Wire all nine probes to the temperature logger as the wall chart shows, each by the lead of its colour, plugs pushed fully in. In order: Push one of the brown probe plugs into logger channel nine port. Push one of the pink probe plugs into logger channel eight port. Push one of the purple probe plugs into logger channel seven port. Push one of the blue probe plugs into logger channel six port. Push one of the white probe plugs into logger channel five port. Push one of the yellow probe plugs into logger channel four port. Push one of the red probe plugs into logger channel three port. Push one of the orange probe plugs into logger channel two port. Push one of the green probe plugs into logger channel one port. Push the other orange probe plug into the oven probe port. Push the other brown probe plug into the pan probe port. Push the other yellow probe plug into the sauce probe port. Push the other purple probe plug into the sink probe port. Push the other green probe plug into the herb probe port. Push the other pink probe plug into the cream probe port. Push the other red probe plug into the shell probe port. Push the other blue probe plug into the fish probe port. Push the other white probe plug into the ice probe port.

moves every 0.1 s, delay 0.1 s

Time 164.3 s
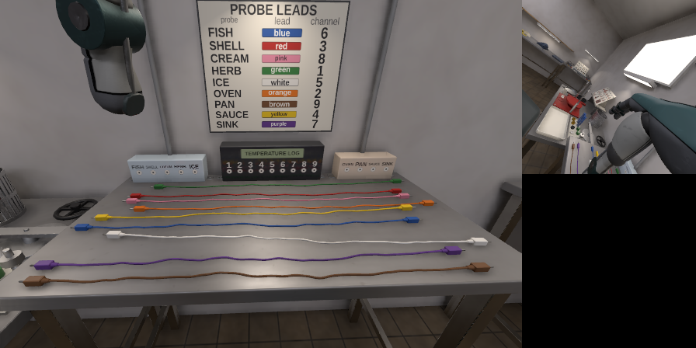C525 R476494275453588512418452531096t515488623i521606624m504606625e561543252 E500525

hold
Rm500498500
Ri498500500m500481499
Ri496500500m500456485
Ri495500500m501445462
Rm502460457
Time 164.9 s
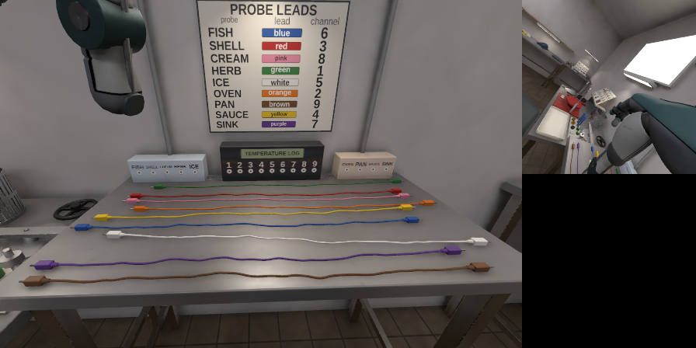C525 R476494275453588512418452531085t515488623i518605624m504571617e561543252 E500525

Ri498500500m502483469
Rm501496487
Rm500499494
Rm500500496
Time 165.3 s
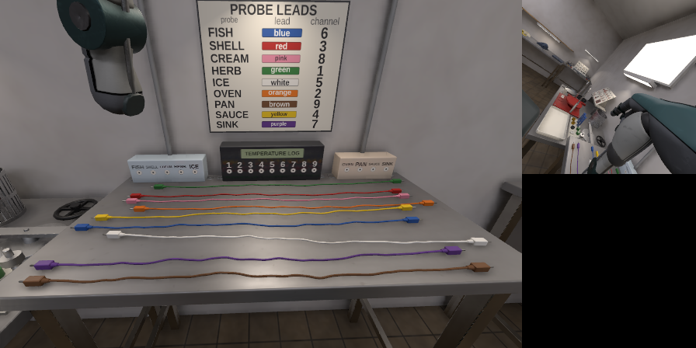C525 R476494275453588512418452531072t515488623i516605624m506544578e561543252 E500525

R500499500
R500495500e500495500
R500491500e501490500
R500486500e501486500
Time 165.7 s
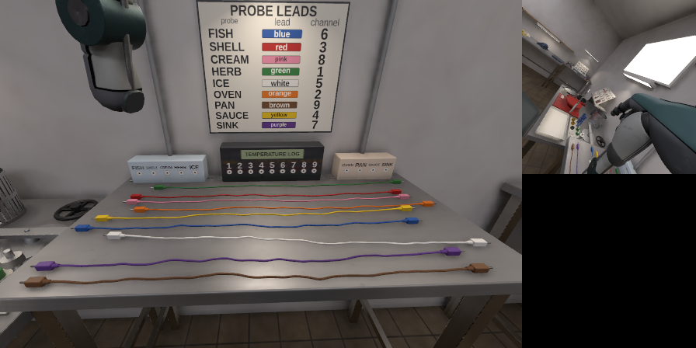C525 R476494275453588512418452531072t515488623i516605624m506544575e561544252 E500525

R500482500e500482500
R500479500e498479501
R500475500e493478502
R500476500e494479502
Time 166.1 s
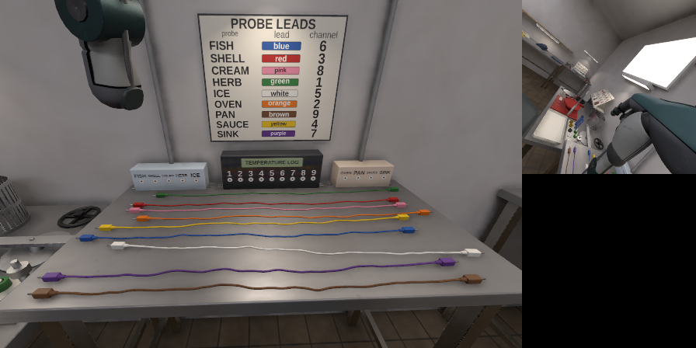C525 R476493275453588512418452531072t515488623i516605624m506544575e560544252 E500525

R500479500e499480500
R501478500e499479500
R500478500e499479500
R500479500e500479500
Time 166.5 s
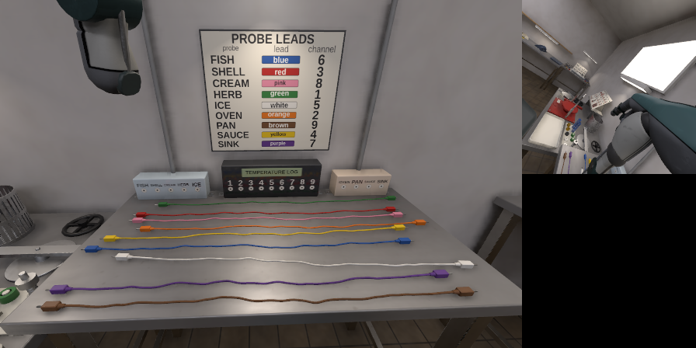C525 R476492275453588512418452531072t515488623i516605624m506544575e558544253 E500525

R500481500e502480499
R500480500e501480500
R500480500e501480500
R500479500e500480500
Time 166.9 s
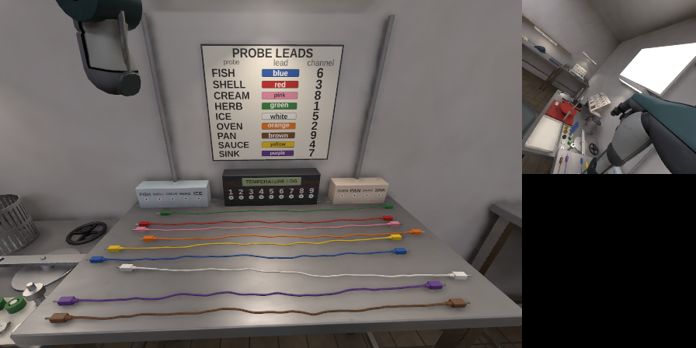C525 R476492275453588512418452531072t515488623i516605624m506544575e558544253 E500525

R500480500e501480500
R500480500e500480500
R500480500e501480500
R500480500e501479500
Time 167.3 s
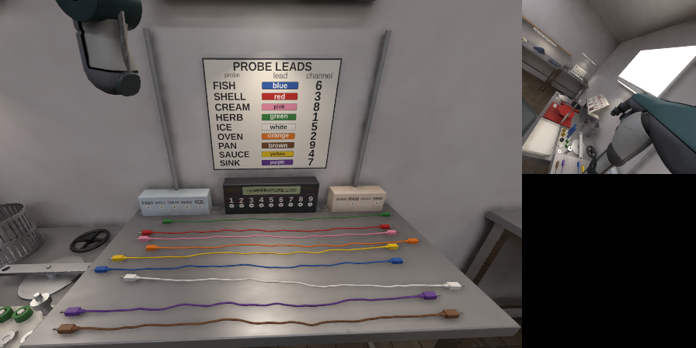C525 R476492275453588512418452531072t515488623i516605624m506544575e558544253 E500525

R500479500e500480500
R500479500e500480500
R500480500e501480500
R501480500e500480500
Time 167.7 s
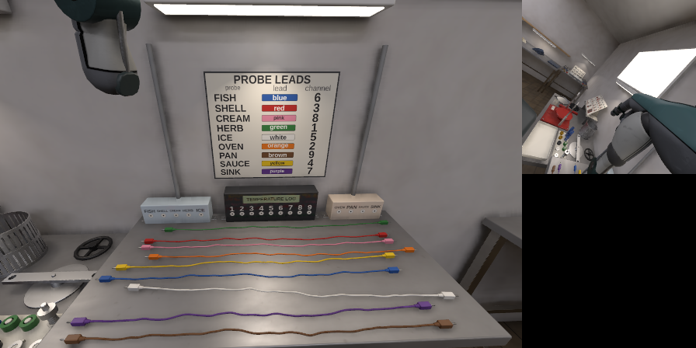C525 R476492275453588511418452531072t515488623i516605624m506544575e558544253 E500525

R500480500e501480500
R500480500e501480500
R500480500e501480500
R500480500e501480500
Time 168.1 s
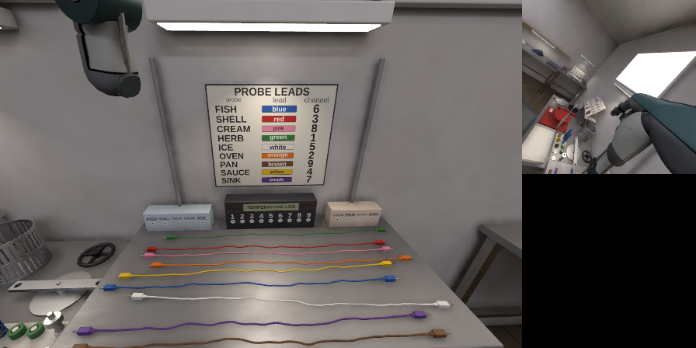C525 R476492275453588512418452531072t515488623i516605624m506544575e558544253 E500525

R500482500e503480499
R500485500e508481497
R501489500e508486497
R501494500e503493499
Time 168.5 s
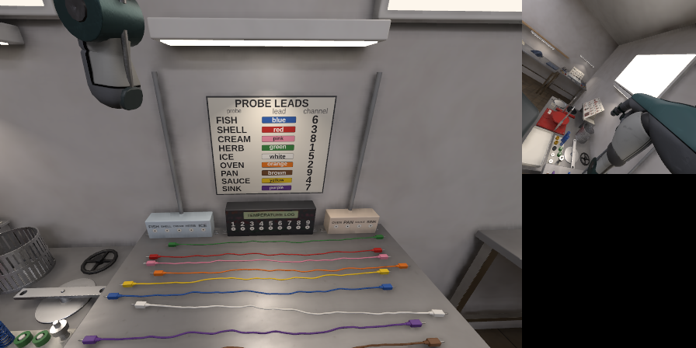C525 R476494275453588511418452531072t515488623i516605624m506544575e560544252 E500525

hold
hold
hold
hold
hold
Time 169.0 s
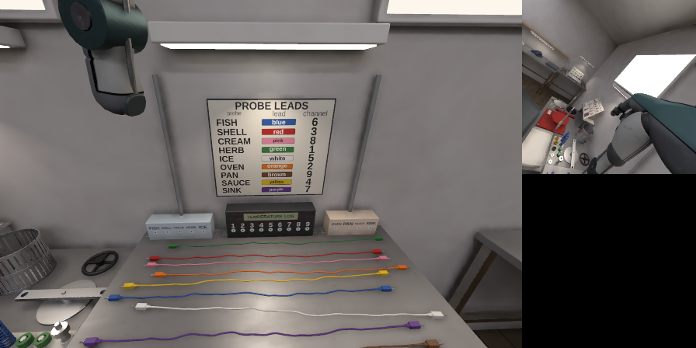C525 R476494275453588512418452531072t515488623i516605624m506544575e561543252 E500525

R500498500
R500494500e500494500
R500489500e501488500
R500484500e502483499
R500481500e501480500
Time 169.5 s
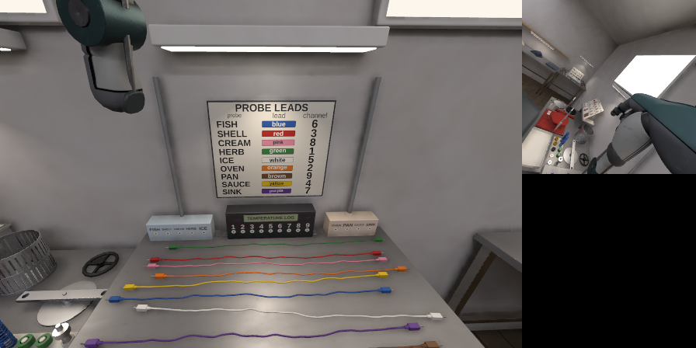C525 R476494275453588512418452531072t515488623i516605624m506544575e561543252 E500525

R500477500e497479501
R500473500e491478503
R500475500e493478502
R500479500e499480500
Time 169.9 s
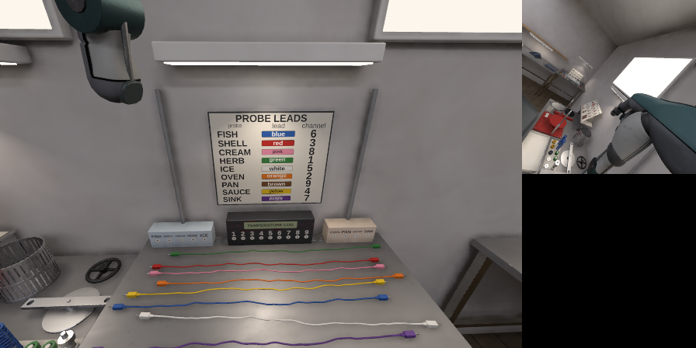C525 R476493275453588512418452531072t515488623i516605624m506544575e559543253 E500525

R501480500e500480500
R500479500e499480500
R499481500e501480500
R500480500e500480500
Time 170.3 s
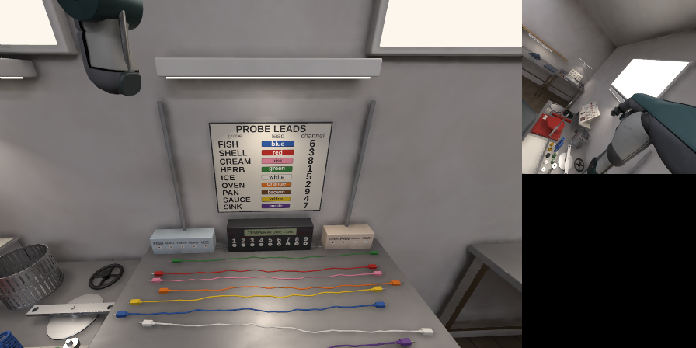C525 R476492275453588512418452531072t515488623i516605624m506544575e558543253 E500525

R501480500e501480500
R500479500e500480500
R500480500e501480500
R500480500e500480500
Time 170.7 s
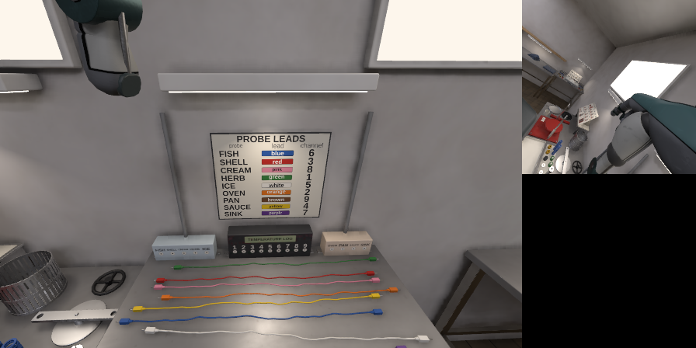C525 R476492275453588512418452531072t515488623i516605624m506544575e558543253 E500525

R500480500e500480500
R500481500e502480499
R500480500e501480500
R501479500e499480500
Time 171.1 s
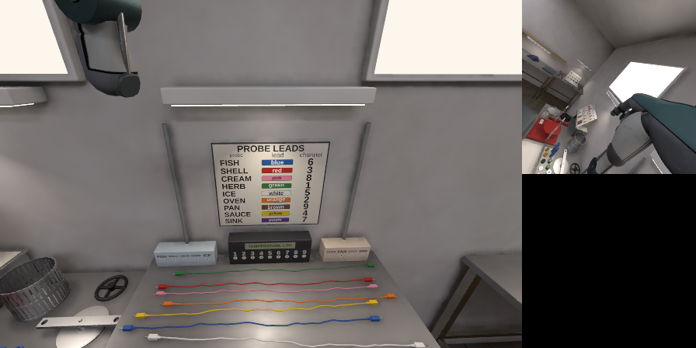C525 R476493275453588511418452531072t515488623i516605624m506544575e559543253 E500525

R500479500e499480500
R500480500e501480500
R500480500e500480500
R500481500e501480499
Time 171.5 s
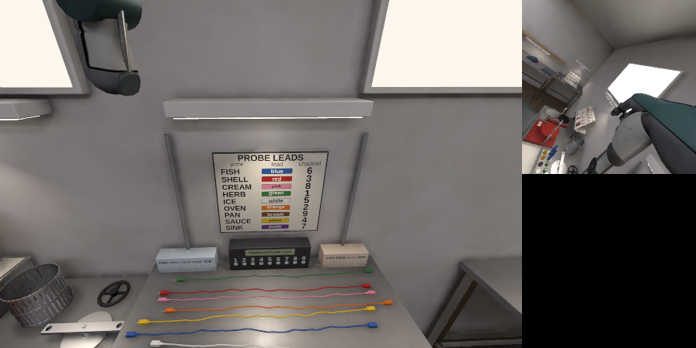C525 R476492275453588511418452531072t515488623i516605624m506544575e558543253 E500525

R500480500e501480500
R500479500e500480500
R500479500e500480500
R500482500e504480499
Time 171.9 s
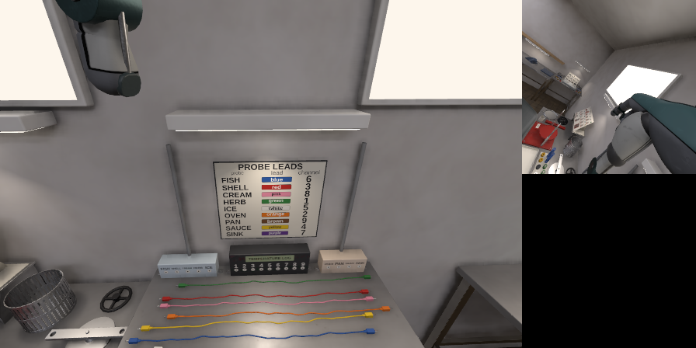C525 R476492275453588512418452531072t515488623i516605624m506544575e558543253 E500525

R500486500e510482497
R501490500e508487497
R501495500e502494499
hold
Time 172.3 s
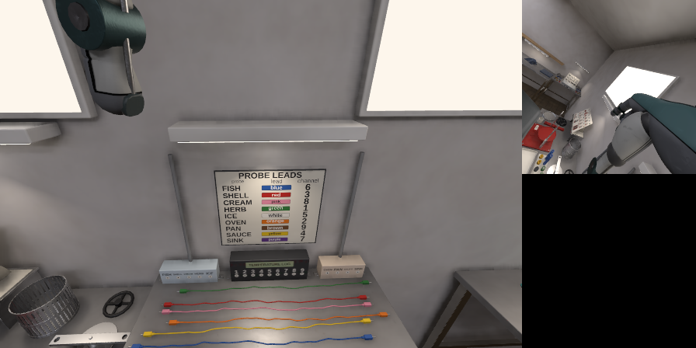C525 R476494275453588512418452531072t515488623i516605624m506544575e561543252 E500525

hold
hold
hold
B500500497
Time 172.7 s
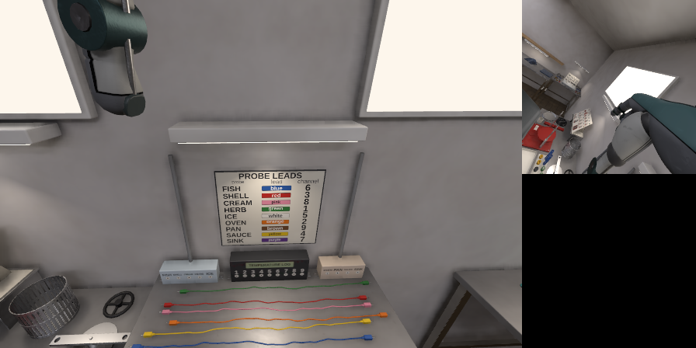C525 R476494275453588512418452531072t515488623i516605624m506544575e561543252 E500525

B500500491
B500500481
B500500472
B500500463
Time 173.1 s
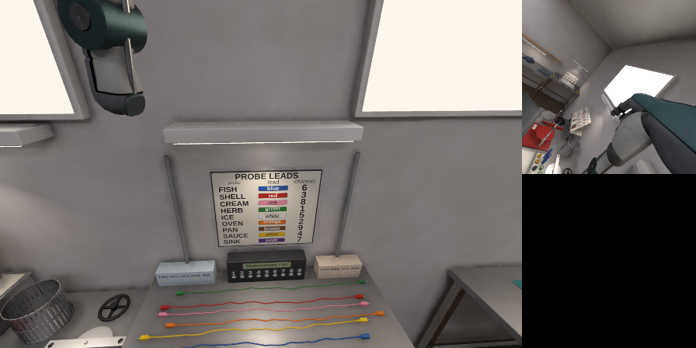C525 R476494275453588512418452531072t515488623i516605624m506544575e561543252 E500525

B500500455
R500500501 B500500448
B500500441
B500500435
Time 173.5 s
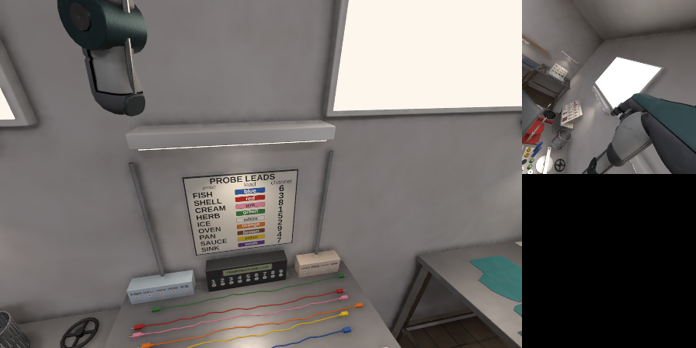C525 R476494275453588512418452531072t515488623i516605624m506544575e561543252 E500525

B500500429
B500500425
B500500423
B500500421
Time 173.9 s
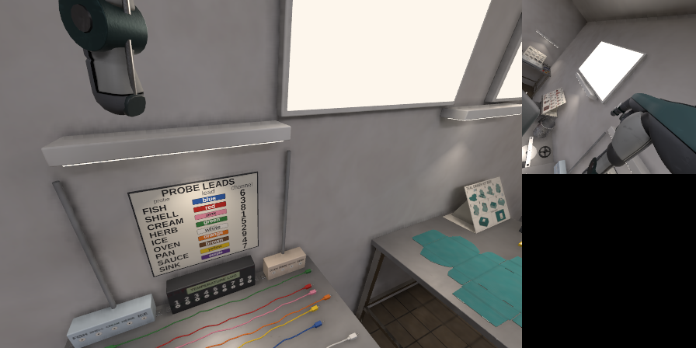C525 R476494275453588512418452531072t515488623i516605624m506544575e561543252 E500525

B500500420
B500500420
B500500421
B500500424
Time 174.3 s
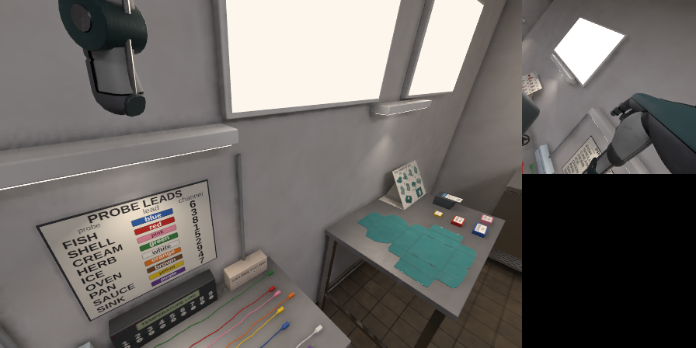C525 R476494275453588512418452531072t515488623i516605624m506544575e561543252 E500525

B500500427
B500500432
B500500437
B500500443
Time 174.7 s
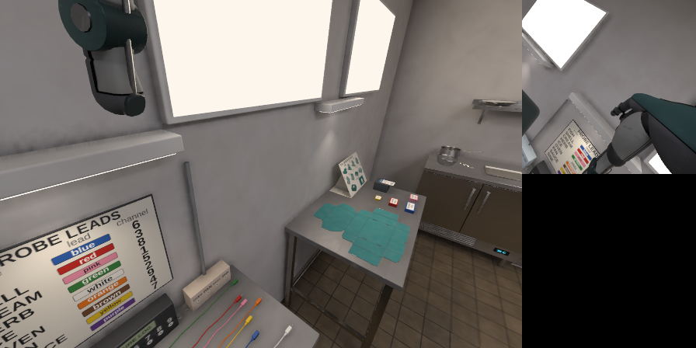C525 R476494275453588512418452531072t515488623i516605624m506544575e561543252 E500525

B500500450
B500500458
B500500466
B500500475
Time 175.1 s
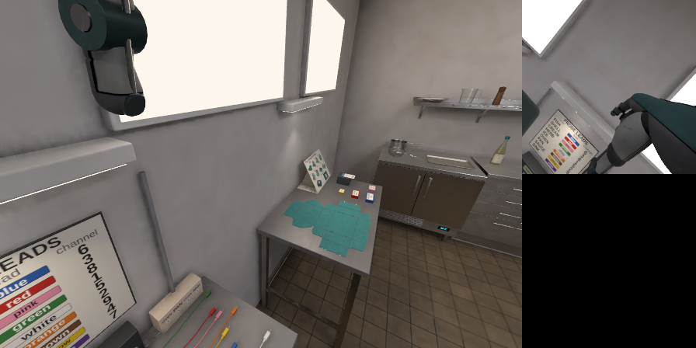C525 R476494275453588512418452531072t515488623i516605624m506544575e561543252 E500525

B500500484
R500500499
B492500499
B477500501
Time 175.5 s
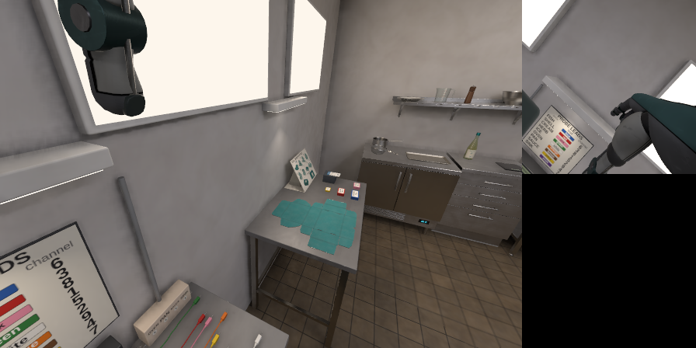C525 R476494275453588512418452531072t515488623i516605624m506544575e561543252 E500525

B463500501
B454500500
B451500500
B457500500
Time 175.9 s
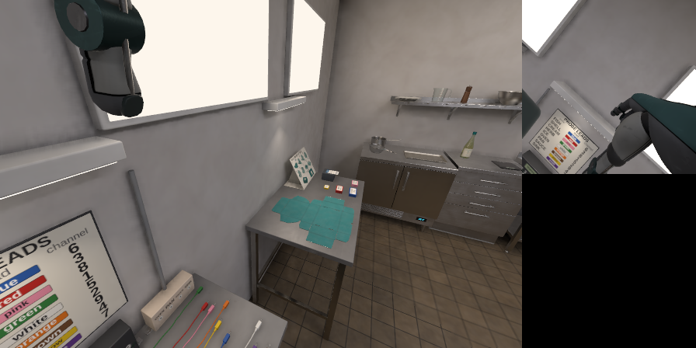C525 R476494275453588511418452531072t515488623i516605624m506544575e561543252 E500525

B469500500
B485500500
B496500505
B501500514
